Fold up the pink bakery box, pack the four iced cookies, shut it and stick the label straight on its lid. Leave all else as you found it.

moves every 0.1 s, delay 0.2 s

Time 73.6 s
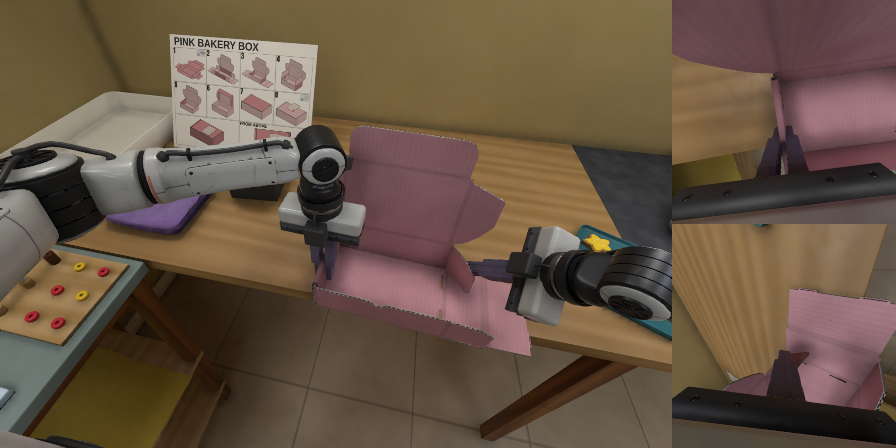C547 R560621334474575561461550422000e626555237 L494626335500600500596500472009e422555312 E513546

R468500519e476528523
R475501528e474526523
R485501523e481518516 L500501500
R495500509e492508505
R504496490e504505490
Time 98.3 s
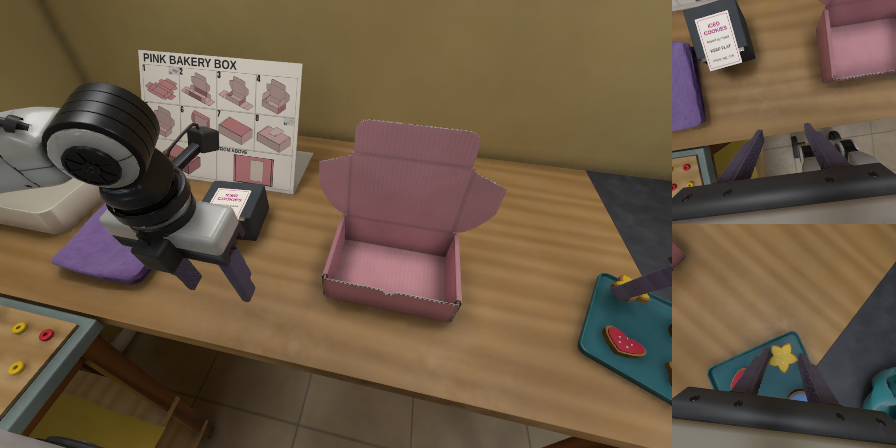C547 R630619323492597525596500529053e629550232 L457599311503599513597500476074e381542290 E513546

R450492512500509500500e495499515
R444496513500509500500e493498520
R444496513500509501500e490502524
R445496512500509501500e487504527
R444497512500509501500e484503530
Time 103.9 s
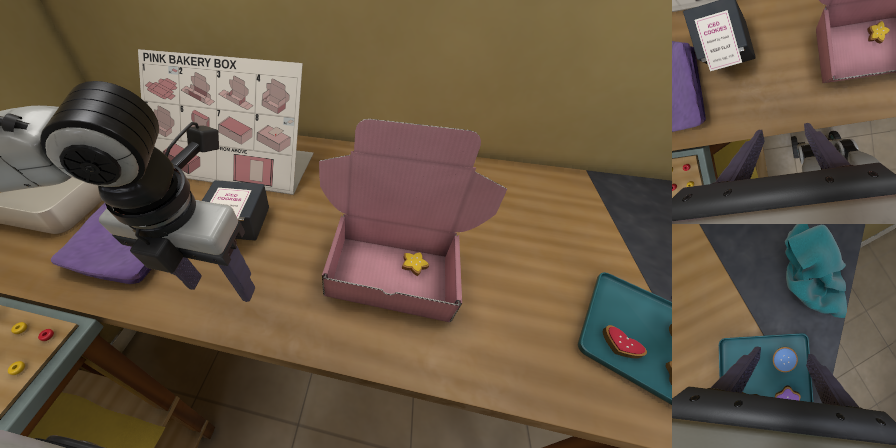C547 R650617307520597516562500421085e631547221 L457599310503599512597500476074e381541290 E513546

R499507499500500500496
R499512497500500500508
R499515496
R499515496
R499515497500500500497
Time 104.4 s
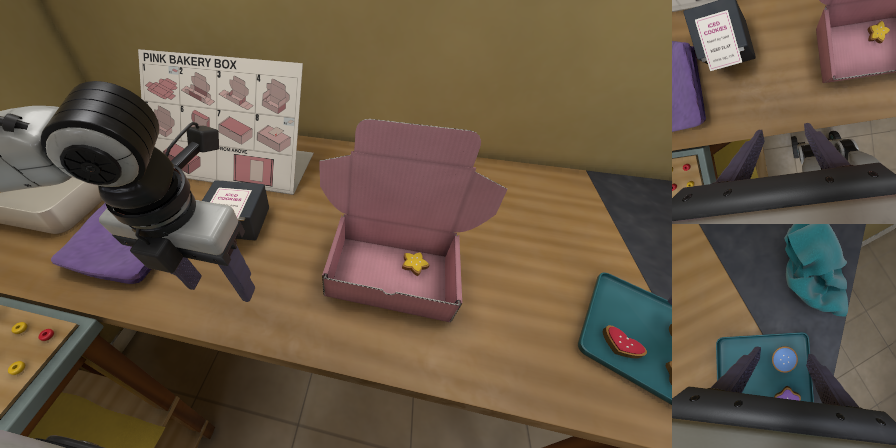C547 R650619306520597516562500421085e632547221 L457599310503599512597500476074e381541290 E513546

R499514499e500499501
R499514500e500499503
R500512501500500500508e499503503
R500507500500500500497
R500502500
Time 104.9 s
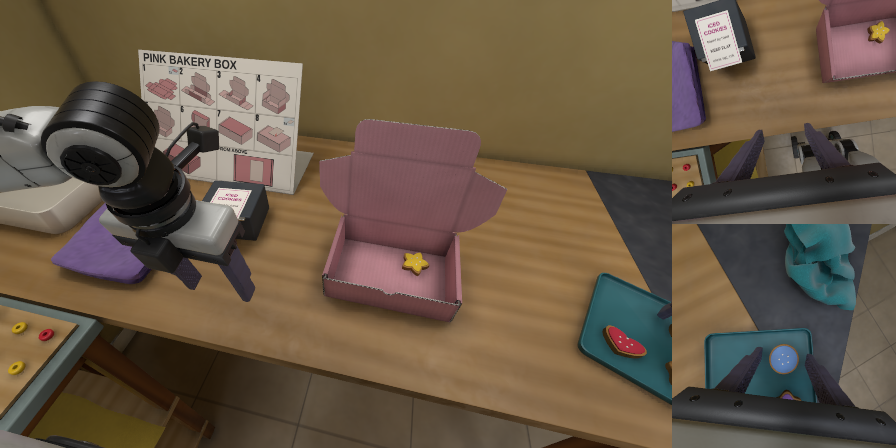C547 R650627305520597516562500421079e631548221 L457599310503599512597500476074e381541290 E513546

hold
hold
R500500500500500500497
hold
R500500500500500500497
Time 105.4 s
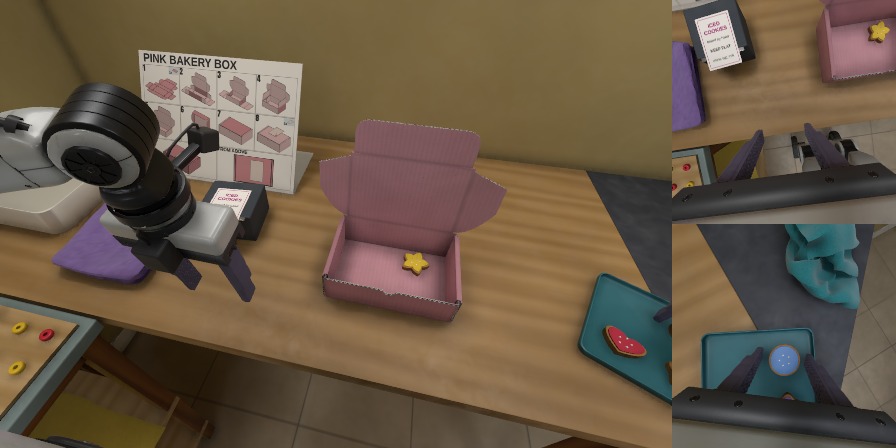C547 R650629305520597516562500421076e631549221 L457599310503599512597500476074e381542290 E513546

hold
R500500500500500500497
hold
R500500500500500500497
hold
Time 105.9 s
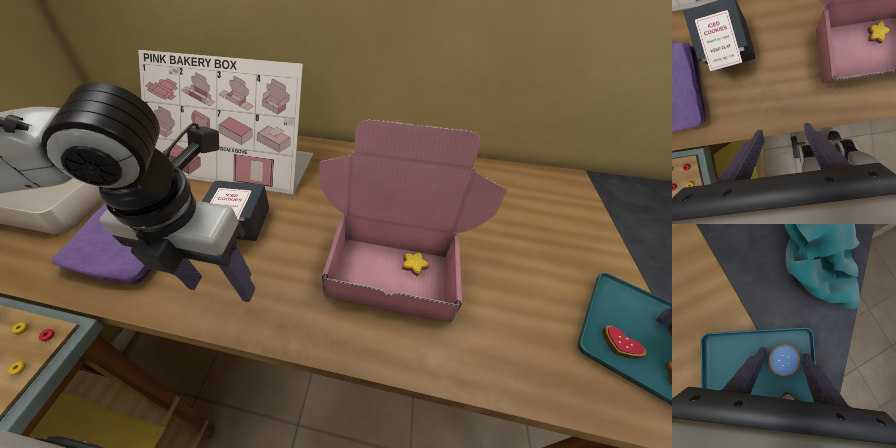C547 R650629305520597516562500421067e631549221 L457599310503599512597500476074e381542290 E513546

R500500500500500500497
hold
R500500500500500500497
hold
R500500500500500500497
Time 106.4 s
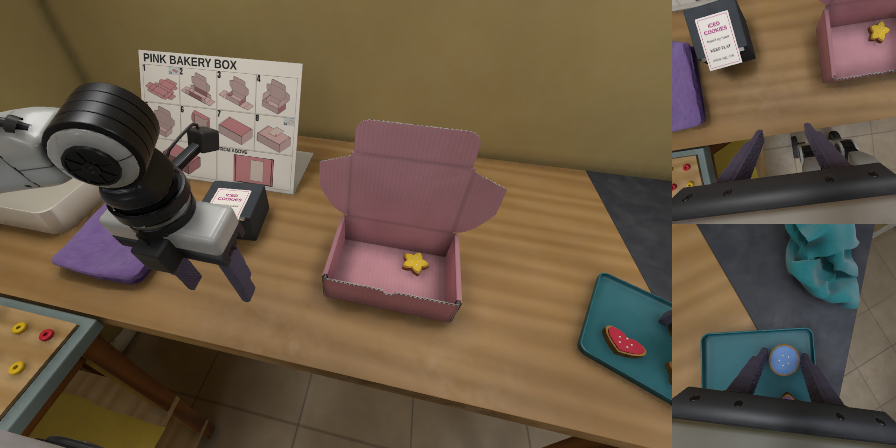C547 R650629305520597516562500421061e631549221 L457599310503599512597500476074e381542290 E513546

hold
R500500500500500500497
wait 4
R500481500
R497463501
R486462504500498500500
